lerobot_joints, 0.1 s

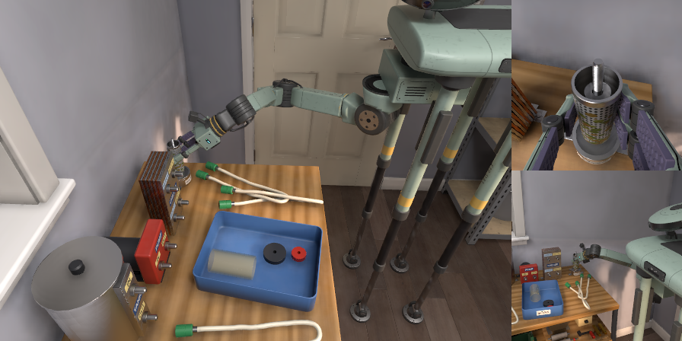R joints 39 81 -73 114 -140 77 57, 854 172 111, 82 21 -54, 25 -97 0, 38. Torso joints 613. Base. Camera 548 996 774, 6 -75 -66, -100 -7 -1
{"j1.pos": 38.8, "j2.pos": 81.4, "j3.pos": -73.2, "j4.pos": 114.2, "j5.pos": -139.5, "j6.pos": 76.8, "j7.pos": 56.8, "grip.pos": 32, "t1.pos": 613.4, "forward.pos": 0.0, "left.pos": 0.0, "turn_left.pos": 0.0}

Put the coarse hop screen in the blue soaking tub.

{"j1.pos": 37.5, "j2.pos": 84.8, "j3.pos": -69.1, "j4.pos": 112.5, "j5.pos": -135.2, "j6.pos": 78.8, "j7.pos": 55.4, "grip.pos": 25, "t1.pos": 613.5, "forward.pos": 0.0, "left.pos": 0.0, "turn_left.pos": 0.0}
